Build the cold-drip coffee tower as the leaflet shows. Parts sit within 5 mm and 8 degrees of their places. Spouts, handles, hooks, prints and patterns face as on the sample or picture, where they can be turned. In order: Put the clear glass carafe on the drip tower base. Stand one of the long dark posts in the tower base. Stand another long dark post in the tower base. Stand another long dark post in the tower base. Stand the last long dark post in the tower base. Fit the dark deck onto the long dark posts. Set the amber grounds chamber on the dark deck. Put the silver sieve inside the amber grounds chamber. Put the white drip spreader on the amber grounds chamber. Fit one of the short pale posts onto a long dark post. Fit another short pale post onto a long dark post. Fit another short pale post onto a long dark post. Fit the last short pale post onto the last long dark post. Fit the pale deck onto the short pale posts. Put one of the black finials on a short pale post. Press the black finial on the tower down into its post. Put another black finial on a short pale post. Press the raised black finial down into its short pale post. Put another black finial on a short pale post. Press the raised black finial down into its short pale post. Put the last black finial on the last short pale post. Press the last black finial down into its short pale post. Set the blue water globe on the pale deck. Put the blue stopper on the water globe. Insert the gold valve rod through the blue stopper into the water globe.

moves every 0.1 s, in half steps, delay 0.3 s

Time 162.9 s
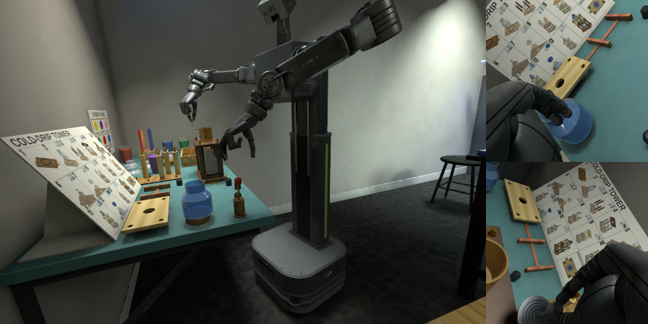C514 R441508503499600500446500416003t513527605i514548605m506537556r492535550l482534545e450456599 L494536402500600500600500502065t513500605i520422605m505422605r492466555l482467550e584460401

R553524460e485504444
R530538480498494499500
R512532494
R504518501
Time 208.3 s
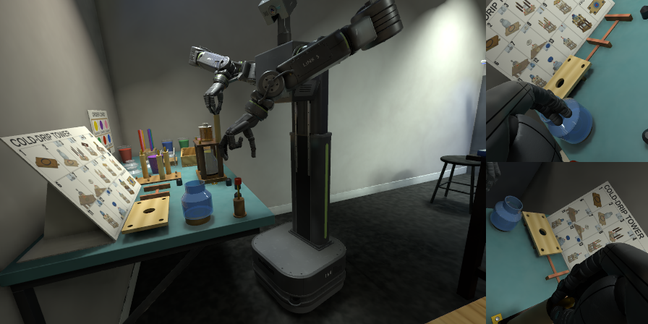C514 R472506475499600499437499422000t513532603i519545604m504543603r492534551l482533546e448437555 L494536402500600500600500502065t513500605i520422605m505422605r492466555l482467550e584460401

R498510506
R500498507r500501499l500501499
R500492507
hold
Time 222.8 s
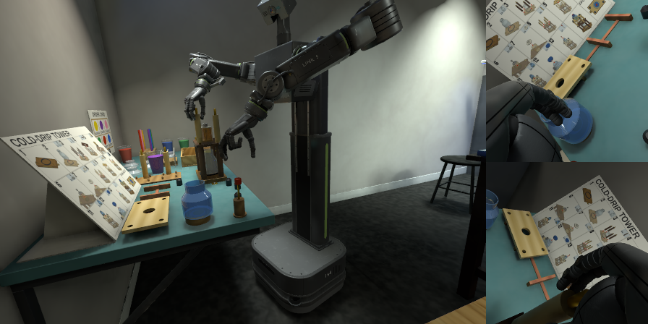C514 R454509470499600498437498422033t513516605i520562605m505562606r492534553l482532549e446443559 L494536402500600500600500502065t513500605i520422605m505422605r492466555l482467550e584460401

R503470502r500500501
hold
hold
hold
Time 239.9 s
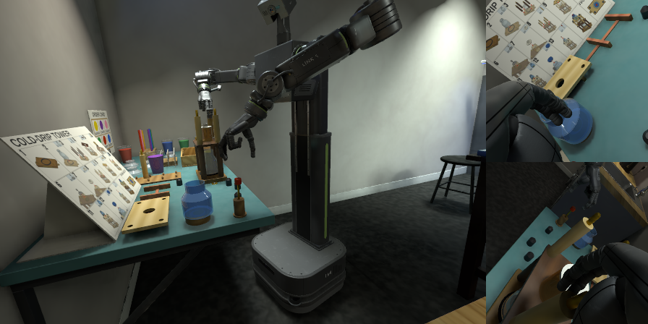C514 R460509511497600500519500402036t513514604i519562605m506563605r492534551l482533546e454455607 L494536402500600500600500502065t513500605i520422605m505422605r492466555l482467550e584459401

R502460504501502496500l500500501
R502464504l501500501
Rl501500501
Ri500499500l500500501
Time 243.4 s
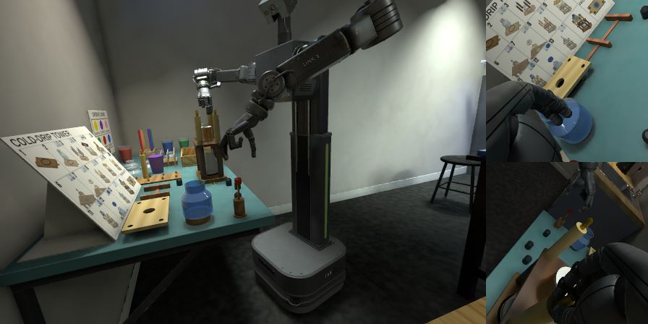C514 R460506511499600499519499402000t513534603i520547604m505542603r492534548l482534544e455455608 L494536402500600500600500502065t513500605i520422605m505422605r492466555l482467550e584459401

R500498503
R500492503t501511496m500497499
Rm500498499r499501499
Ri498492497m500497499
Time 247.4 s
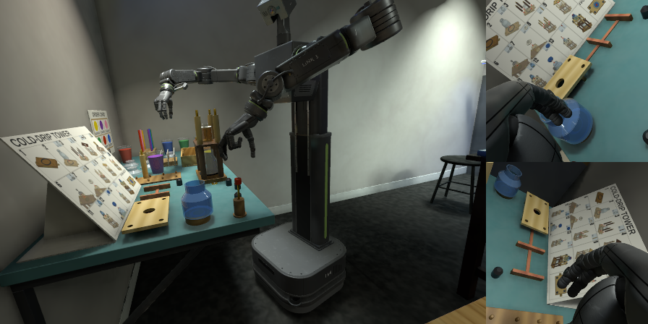C514 R411507503501600500479501402038t513514605i520564605m505565605r491534555l482533549e447454592 L494536402500600500600500502065t513500605i520422605m505422605r492466555l482467550e584460401

R396576485500526503500
R421590488499526504500
R448590493499522504500
R472580497500518503500
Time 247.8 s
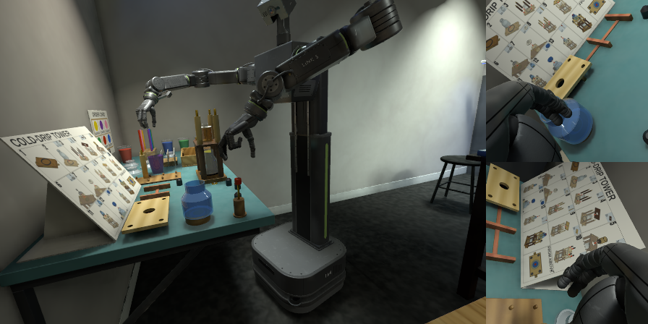C514 R390516500501600500466501406038t513514605i520564605m505565605r491534555l482533549e444460578 L494536402500600500600500502065t513500605i520422605m505422605r492466555l482467550e584460401

R489558502500512503500
hold
hold
hold
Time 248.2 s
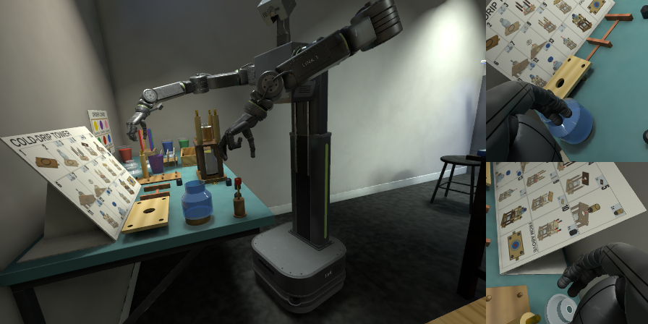C514 R379529498501600500454500411038t513514605i520564605m505565605r491534555l482533549e443468567 L494536402500600500600500502065t513500605i520422605m505422605r492466555l482467550e585460401

hold
hold
R503512500
R503526500498500499500
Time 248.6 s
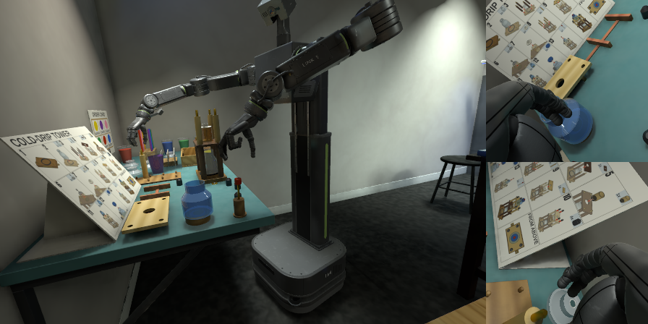C514 R379533498500600500452500412038t513514605i520564605m505565605r491534555l482533549e443470566 L494536402500600500600500502065t513500605i520422605m505422605r492466555l482467550e585460401

R504546501
R503560502
R503566502
R503564502
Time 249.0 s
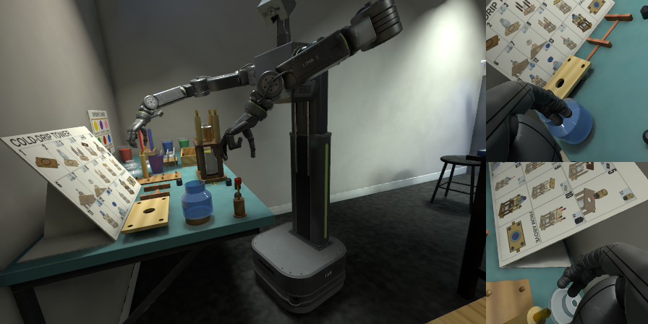C514 R379536498500600500452500412038t513514605i520564605m505565605r491534555l482533549e444472565 L494536402500600500600500502065t513500605i520422605m505422605r492466555l482467550e585460401

R503552502
R503540502
R503524502
hold
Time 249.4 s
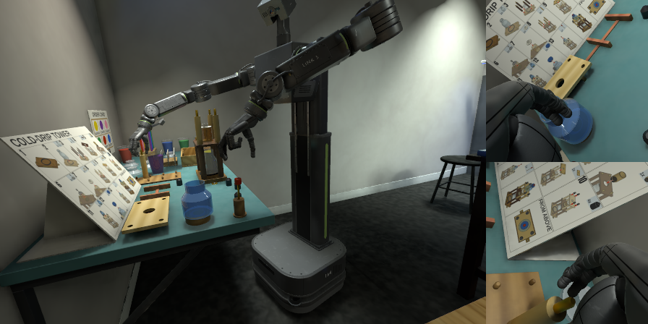C514 R379546498501600500452500412038t513514605i520564605m505565605r491534555l482533549e445478562 L494536402500600500600500502065t513500605i520422605m505422605r492466555l482467550e585460401

hold
hold
hold
Rt500503500i499497500m500497500l501499501
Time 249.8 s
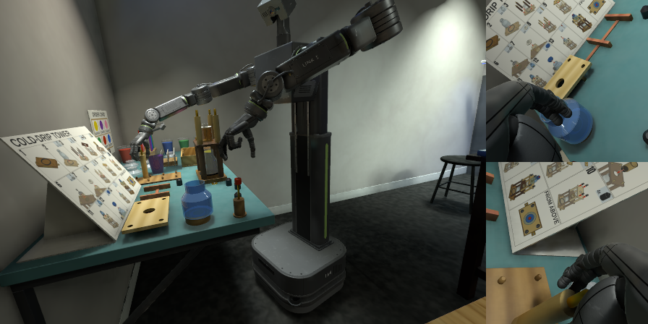C514 R379550498500600500452500412038t513514605i520564605m505565605r491534555l482533549e446482559 L494536402500600500600500502065t513500605i520422605m505422605r492466555l482467550e585460401

Rt500505500i499495500m500495500
Rt500506500i500495500m500495500
Rt500505500i500495500m500495500
Rt500505500i500495500m500495500
Rt500505500i500495500m500495500
Rt500505500i500495500m500495500
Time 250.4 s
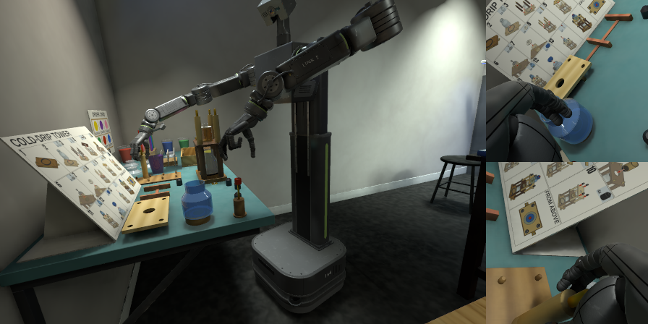C514 R379551498500600500452500412030t513518605i520560605m505560605r492534555l482533550e446482559 L494536402500600500600500502065t513500605i520422605m505422605r492466555l482467550e585460401

Rt500503500i500494500m500495500
Rt500503499i500498499m500499499
Rt500510497i499497498m500497498r500500499l500500499
Rt501516495i499495498m500495497r500500497l500500498
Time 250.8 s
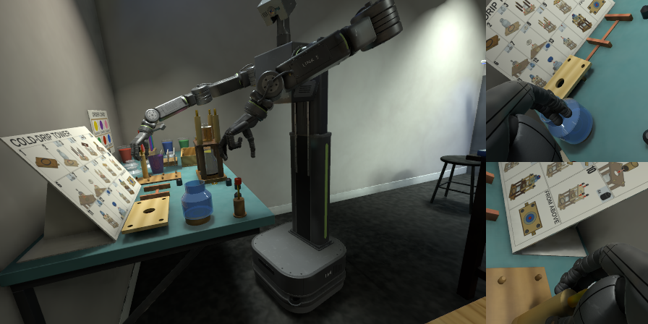C514 R379551498500600500452500412020t513522605i520555606m505555606r492534555l482533550e446482559 L494536402500600500600500502065t513500605i520422605m505422605r492466555l482467550e585460401

Rt501517495i499493498m500493497l501500498
R503494502t501515495l501500498
R503480502t501514496r500500498l501500498e497482500
R504460501r500500498
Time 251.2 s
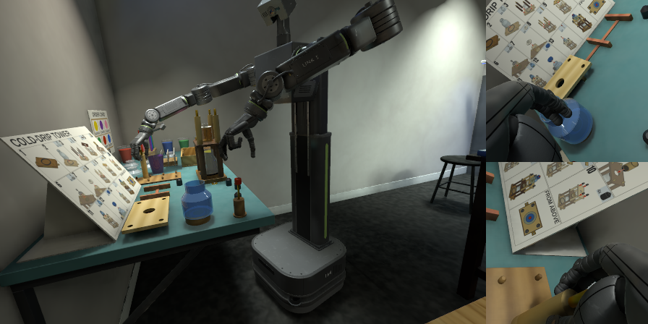C514 R379551498500600500452500412018t513524604i520554605m505555605r492534554l482533549e446482559 L494536402500600500600500502065t513500605i520422605m505422605r492466555l482467550e585460401

R512430497r500500498l500500498
R526406489
R548394479r500500498l500500498
R572398467
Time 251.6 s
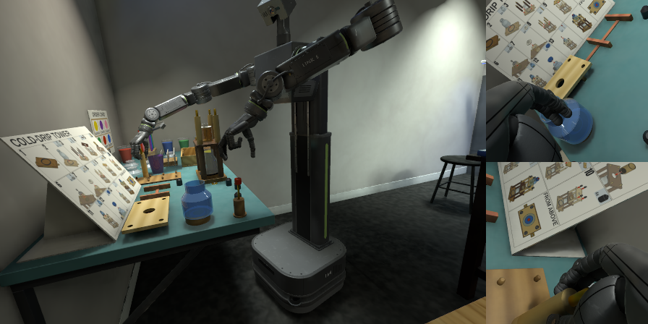C514 R379548498500600500452500412017t513525604i520554605m505555605r492534552l483533547e445480560 L494536402500600500600500502065t513500605i520422605m505422605r492466555l482467550e585460401

R595414456
R610428450r500501498l500501499e498418516
R618440443
R620444443
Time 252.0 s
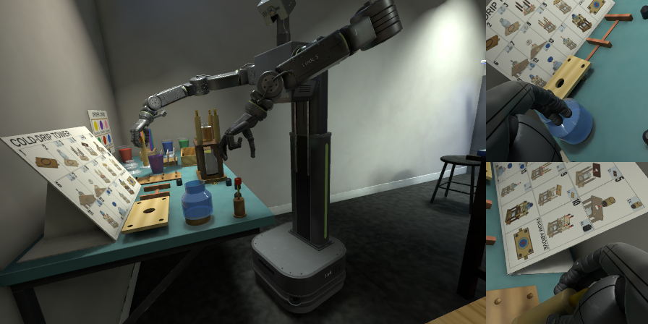C514 R385533494500600500452500412017t513525604i520554605m505555605r492534550l482533545e443468568 L494536402500600500600500502065t513500605i520422605m505422605r492466555l482467550e584460401

R622448441
R622448441t502514496r500501499l500501499
R618450443500500500500e507452468
R610454447e508456466
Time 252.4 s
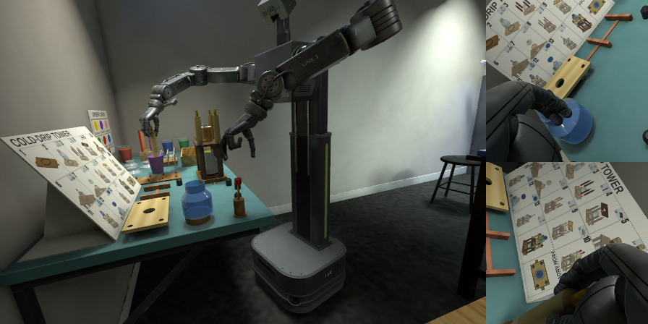C514 R405522484500600500452500413017t513525604i520554605m505555605r492535548l482534544e443452570 L494536402500600500600500502065t513500605i520422605m505422605r492466555l482467550e584460401

R588462459e508462469
R566470469e506476475
R539482484
hold
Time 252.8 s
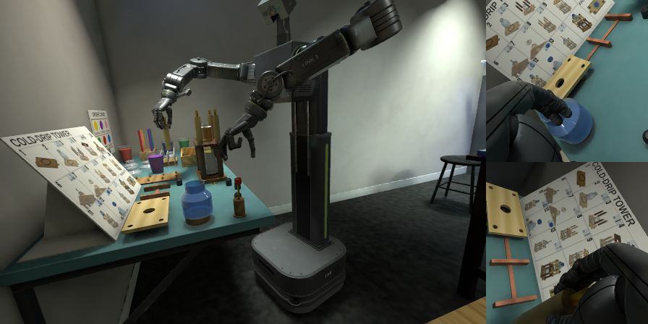C514 R421515476500600500451500413017t513525604i520554605m505555605r492535547l482535543e444446567 L494536402500600500600500502065t513500605i520422605m505422605r492466555l482467550e584460401

R507496500
hold
hold
B500500499
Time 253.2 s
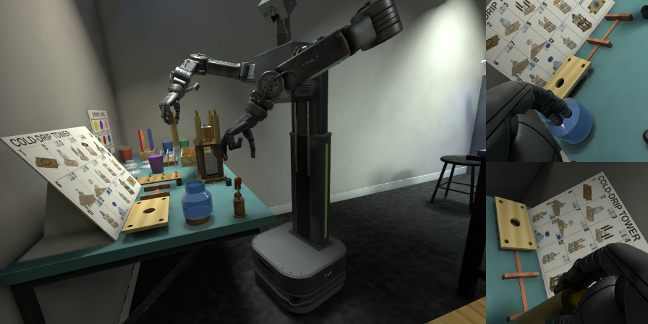C514 R429512472500600500451500413017t513524604i520554605m505555605r492536547l482535543e445443564 L494536402500600500600500502065t513500605i520422605m505422605r492466555l482467550e584460401

B500503492
B500507480
B500512465
B501517452
B501520441
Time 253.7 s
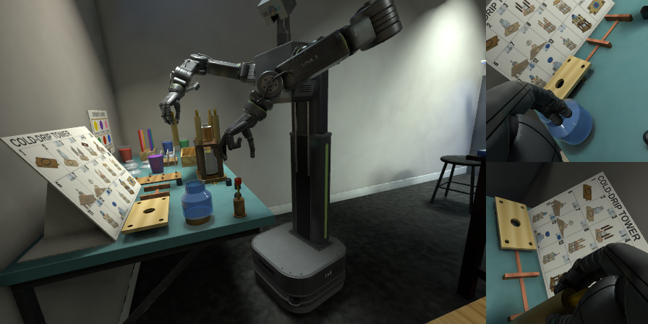C514 R429511473500600500451500413017t513525604i520554605m505555605r492536547l482535543e446443565 L493536402500600500600500501065t513500605i520422605m505422605r492466555l482467550e584460400

B501523434
B501524430
B502525428
B502524430
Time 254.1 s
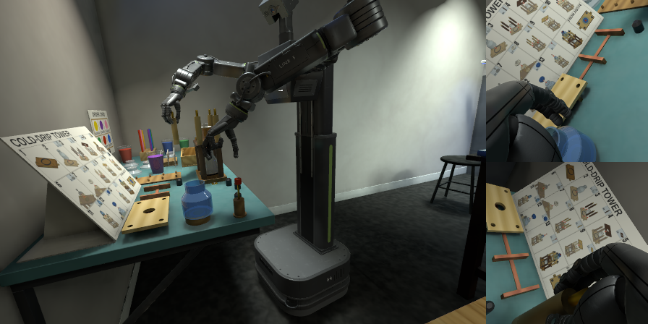C514 R425511486500600500439500420017t513525604i520554605m505555605r492536547l482535543e454443574 L479536407500600500599500488065t513500605i520422605m505422605r492466555l482467550e568460393

B501522435
B501519443
B501516454
B500511467
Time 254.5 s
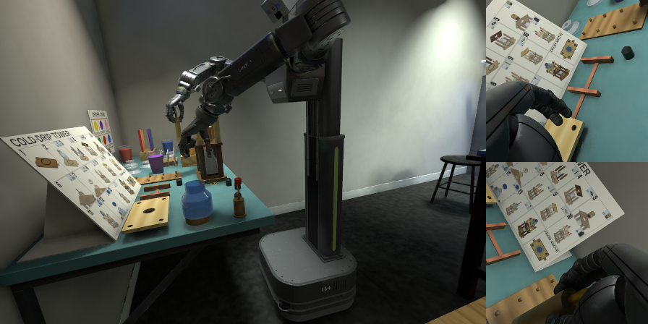C514 R423511506500600500424500435017t513524604i520554605m505555605r492536547l482535543e471443587 L459536418500600500594500467065t513500605i520422605m505422605r492466555l482467550e543460385

Rt500514496r499501500 B500506482
hold
hold
hold
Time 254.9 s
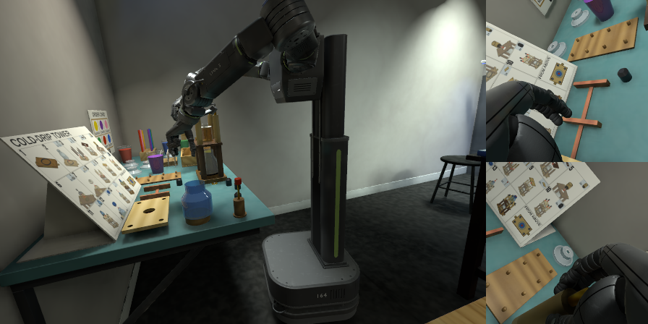C514 R424512520500600500415500447017t513524604i520554605m505555605r492536547l482535543e483443593 L447536428500600500589500454065t513500605i520422605m505422605r492466555l482467550e526460383

hold
R506484499
R510468493
R530458473
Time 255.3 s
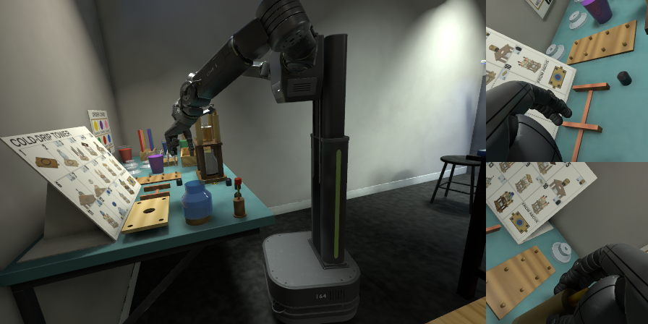C514 R424511521500600500415500448017t513524604i520554605m505555605r491536547l482535543e484443594 L446536429500600500588500453065t513500605i520422605m505422605r492466555l482467550e524460383

R552458451
R568464433
R574472428e493468460
R563486440500502500500e492478464
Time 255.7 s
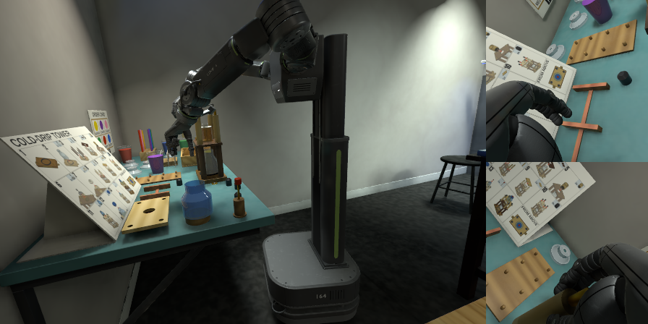C514 R426508520500600500415500448017t513524604i520554605m505555605r491536547l482535543e484441594 L446536428500600500588500453065t513500605i520422605m505422605r492466555l482467550e525460383

R544500458e492490471
R527506478e493500482
hold
hold
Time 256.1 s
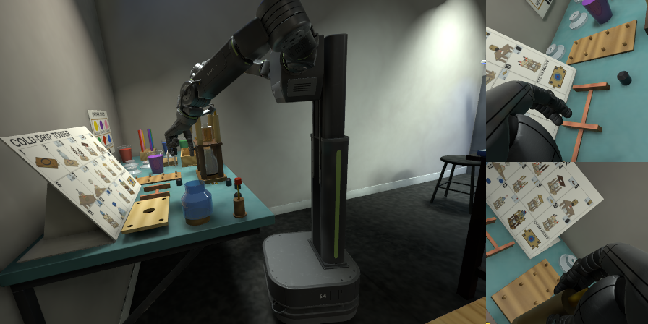C514 R436503509500600500415500448017t513524604i520554605m505555605r491536547l482535543e483437589 L446536428500600500588500453065t513500605i520422605m505422605r492466555l482467550e525460383

hold
hold
R502498501
hold
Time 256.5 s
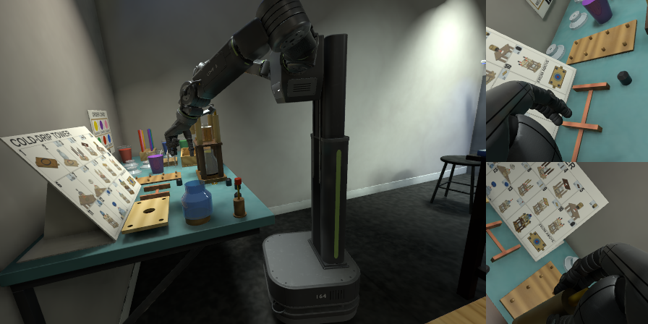C514 R439504506500600500414500449017t513524604i520554605m505555605r491536547l482535543e483436587 L446536428500600500588500453065t513500605i520422605m505422605r492466555l482467550e525460383

R509502502t502521492i498489496m500489496
R522512501497500500500t503526490i498487495m500487495
R527520500t503526489i498486495
R522524501497500500500
R512526501t503526489m499487494
R506528502
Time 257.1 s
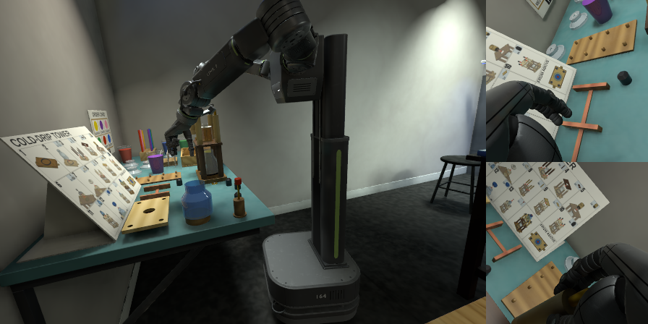C514 R440505506500600500414500449017t513525604i520553605m506554605r491536547l482535543e483437587 L446536428500600500588500453065t513500605i520422605m505422605r492466555l482467550e525460383

R503524502
R503516502
hold
hold
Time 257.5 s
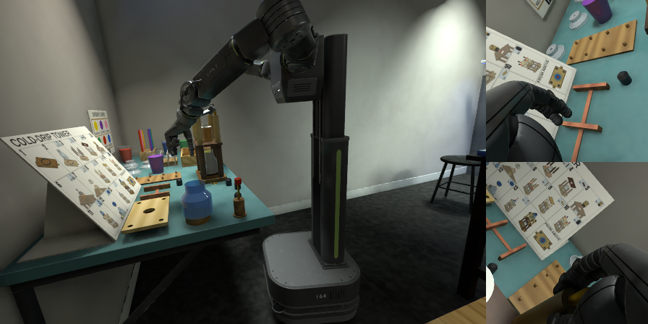C514 R442509506500600499414499449016t513525604i521553605m506554605r491536547l482535543e482439587 L446536428500600500588500453065t513500605i520422605m505422605r492466555l482467550e525460383

hold
R500504503
R502498504
R502496504
hold
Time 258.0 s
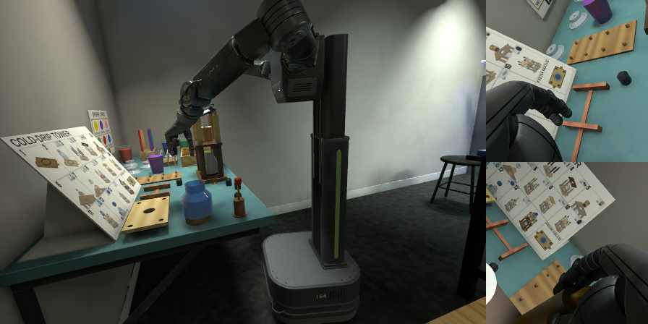C514 R442510505499600498414499449016t513525604i521553605m506554605r491536547l482535543e482440587 L446536428500600500588500453065t513500605i520422605m505422605r492466555l482467550e524460383

hold
hold
hold
hold
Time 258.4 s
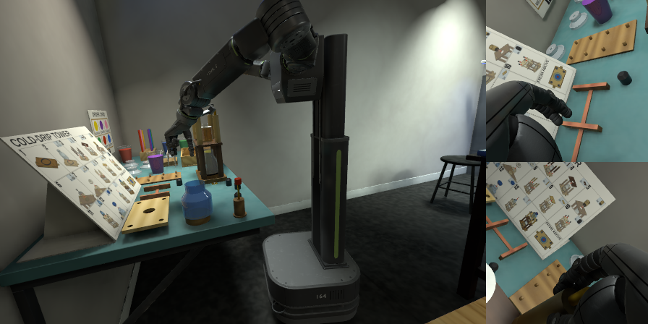C514 R442509506500600499414499449016t513525604i521553605m506554605r491536547l482535543e482440587 L446536428500600500588500453065t513500605i520422605m505422605r492466555l482467550e524460383

Rt504526489
R502498504
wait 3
Rt503520493i497489497m499490496
Rt501507498i499496499m500496499
Rt500499500i500501500m500501500
Rt500499500m500501500
Rt500499500i500502500m500502500
Rt500498500i500502500m500502500
Rt500494500i500506500m500506500r500499501l500500501
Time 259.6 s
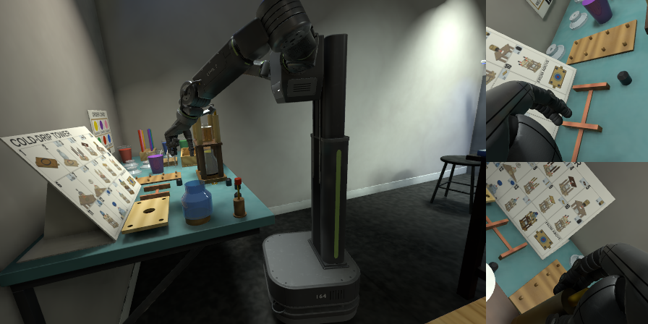C514 R442509506500600499414499449019t513524604i521554605m506555605r491536547l482535543e482440588 L446536428500600500588500453065t513500605i520422605m505422605r492466555l482467550e525460383

Rt500493500i500506500m500506500r500500503l501498502
Rt500495500i499505500m500504500r500499504l500499504
Rl500499503
R502496501t499500500r501498504
R503484502l500500501
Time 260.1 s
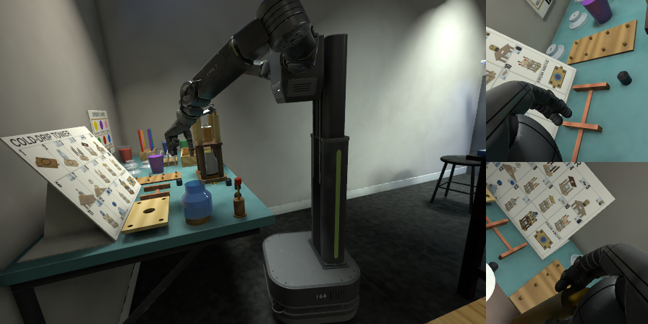C514 R442509506500600499414499449030t513518604i521560605m506561605r491536548l482534544e482440588 L446536428500600500588500453065t513500605i520422605m505422605r492466555l482467550e525460383

R504470501r500499503l501500501e505480496
R504458501501498498500r500500502l501500503e510470497
R504458501
R502468501r500500501
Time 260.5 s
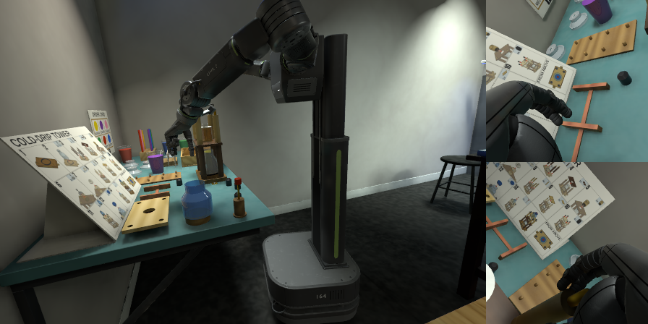C514 R442509506500600499414499449034t513516604i520562605m506562605r492534553l481533547e482440588 L446536428500600500588500453065t513500605i520422605m505422605r492466555l482467550e525460383

R503482502502500501500
hold
hold
hold
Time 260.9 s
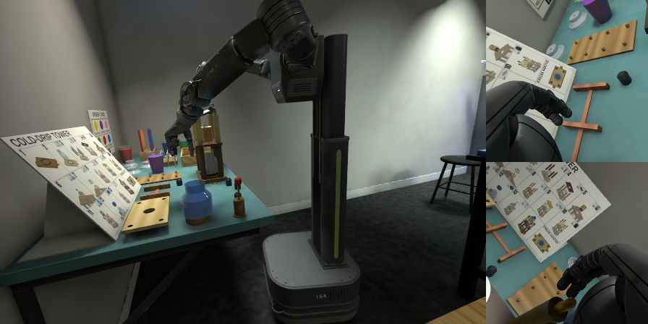C514 R443503506500600499415500448033t512516604i520562605m506562605r492534555l482533550e484435588 L446536428500600500588500453065t513500605i520422605m505422605r492466555l482467550e525460383

Rt500503500i500497500m500497500
Rt500505500i500495500m500495500
Rt500505500i500495500m500495500
Rt500504500i500495500m500495500
Rt500504500i500495500m500495500
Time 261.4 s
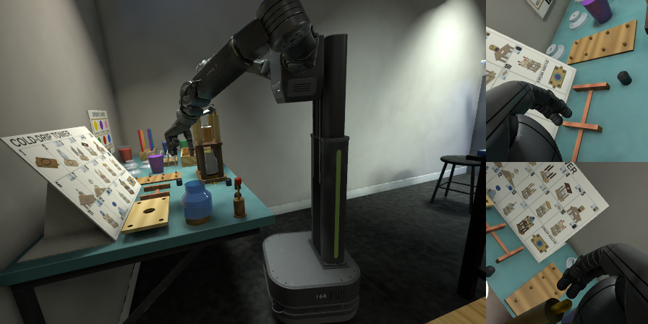C514 R443502506500600500414500448032t512517604i520562605m506562605r492534555l482533550e484435588 L446536428500600500588500453065t513500605i520422605m505422605r492466555l482467550e525460383

Rt500504500i500495500m500495500
Rt500504500i500495500m500495500
Rt500504500i500495500m500495500
Rt500504500i500495500m500495500
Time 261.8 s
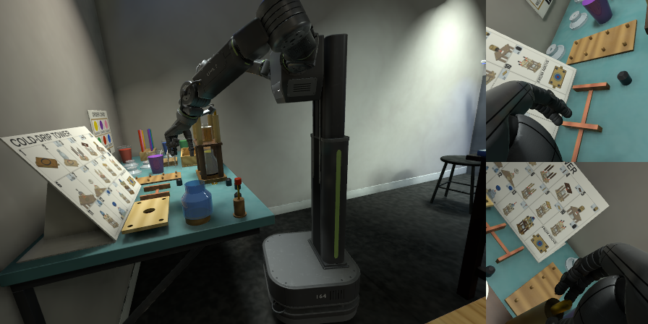C514 R443502506500600500414500448021t513522604i520555605m506555605r492534555l482533550e484435587 L446536428500600500588500453065t513500605i520422605m505422605r492466555l482467550e525460383

Rt500505500
Rt500501499i500499499m500499499
Rt501506498i499497499m499497498r500500499l500500499
Rt501510496i499496498m499495497r500500497l500500498
